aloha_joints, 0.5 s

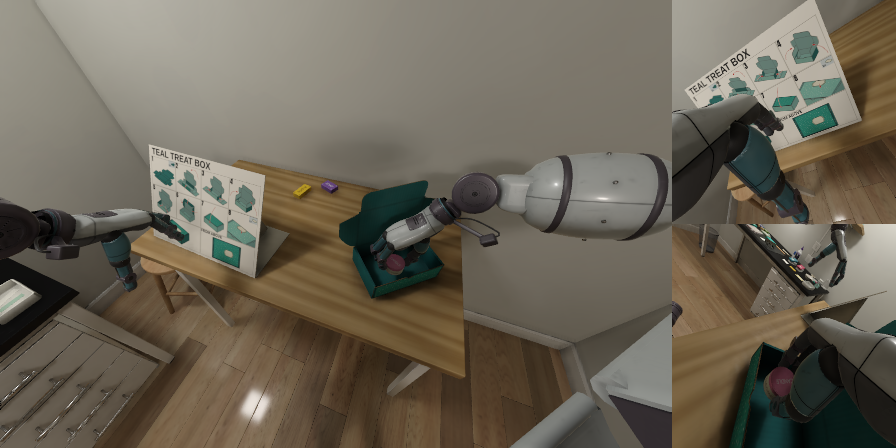R joints 103 93 -96 131 105 -41 -47, 457 -316 84, 5 5 -100, 32 94 6, 43, tips 21 23 154, 30 89 155, 6 85 155. L joints 65 55 -33 121 63 -77 12, 658 228 157, 0 1 -100, -82 57 1, 119, tips 21 14 152, 29 -128 154, 6 -131 154. Torso joints 447. Base. Head -24 46. Camera 206 -33 584, 64 -28 -72, -40 -91 0
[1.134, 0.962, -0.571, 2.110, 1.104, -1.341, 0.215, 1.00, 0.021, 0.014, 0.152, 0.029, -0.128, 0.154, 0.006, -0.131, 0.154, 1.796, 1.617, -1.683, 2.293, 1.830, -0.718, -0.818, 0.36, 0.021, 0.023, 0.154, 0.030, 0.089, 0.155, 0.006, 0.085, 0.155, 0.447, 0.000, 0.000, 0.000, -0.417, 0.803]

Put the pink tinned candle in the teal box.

[1.134, 0.962, -0.570, 2.110, 1.104, -1.341, 0.215, 1.00, 0.021, 0.014, 0.152, 0.030, -0.129, 0.154, 0.005, -0.131, 0.154, 1.719, 1.582, -1.723, 2.254, 1.790, -0.625, -0.856, 0.24, 0.022, 0.033, 0.152, 0.030, 0.083, 0.154, 0.006, 0.081, 0.154, 0.447, 0.000, 0.000, 0.000, -0.417, 0.803]
